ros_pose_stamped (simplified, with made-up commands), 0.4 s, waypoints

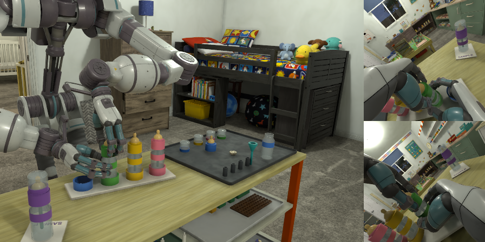R 591 -145 75, 64 73 -25, 75 -66 0, 42, tips 22 26 153, 29 89 154, 6 89 154. L 594 -145 132, 0 0 -100, -100 9 0, 44, tips 21 -25 153, 30 -89 155, 6 -89 155. Base. Camera 1442 -705 509, -66 70 -27, 72 69 4
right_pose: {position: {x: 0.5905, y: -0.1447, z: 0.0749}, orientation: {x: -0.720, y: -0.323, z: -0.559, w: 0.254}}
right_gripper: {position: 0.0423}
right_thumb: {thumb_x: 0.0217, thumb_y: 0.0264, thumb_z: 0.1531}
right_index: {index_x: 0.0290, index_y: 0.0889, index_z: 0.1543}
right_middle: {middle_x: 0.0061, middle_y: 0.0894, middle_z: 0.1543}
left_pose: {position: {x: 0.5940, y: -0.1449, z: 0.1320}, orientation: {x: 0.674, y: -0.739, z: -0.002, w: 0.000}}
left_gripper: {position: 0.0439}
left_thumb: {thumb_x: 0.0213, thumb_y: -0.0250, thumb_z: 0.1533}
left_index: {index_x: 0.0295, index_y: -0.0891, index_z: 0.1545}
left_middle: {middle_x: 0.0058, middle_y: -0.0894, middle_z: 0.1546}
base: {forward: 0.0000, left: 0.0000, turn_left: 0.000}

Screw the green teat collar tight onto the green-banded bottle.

right_pose: {position: {x: 0.5906, y: -0.1447, z: 0.0746}, orientation: {x: -0.720, y: -0.322, z: -0.559, w: 0.254}}
right_gripper: {position: 0.0275}
right_thumb: {thumb_x: 0.0243, thumb_y: 0.0624, thumb_z: 0.1422}
right_index: {index_x: 0.0287, index_y: 0.0655, index_z: 0.1480}
right_middle: {middle_x: 0.0065, middle_y: 0.0764, middle_z: 0.1502}
left_pose: {position: {x: 0.5916, y: -0.1443, z: 0.1310}, orientation: {x: 0.523, y: -0.852, z: -0.002, w: 0.002}}
left_gripper: {position: 0.0254}
left_thumb: {thumb_x: 0.0226, thumb_y: -0.0459, thumb_z: 0.1485}
left_index: {index_x: 0.0295, index_y: -0.0764, index_z: 0.1518}
left_middle: {middle_x: 0.0056, middle_y: -0.0824, middle_z: 0.1526}
